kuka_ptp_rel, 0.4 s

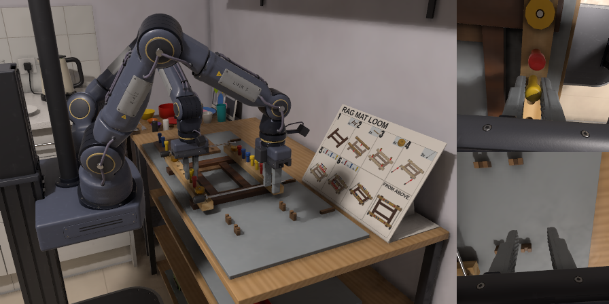R joints 17 24 -2 93 -22 58 -7, 459 -380 153, 0 0 -100, 0 -100 0, 35. L joints -24 54 30 105 -48 54 -5, 331 -88 85, 0 0 -100, -100 1 0, 17. Torso joints 514. Base. Camera -33 -1215 645, 37 85 -38, 91 -41 -1

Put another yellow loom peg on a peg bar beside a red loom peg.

R: PTP_REL {A1 0.00, A2 0.04, A3 0.00, A4 -0.08, A5 0.01, A6 0.05, A7 -0.02}
L: PTP_REL {A1 -0.18, A2 1.17, A3 -0.96, A4 0.28, A5 -1.05, A6 -1.44, A7 0.69}
L: GRIP(12.7)
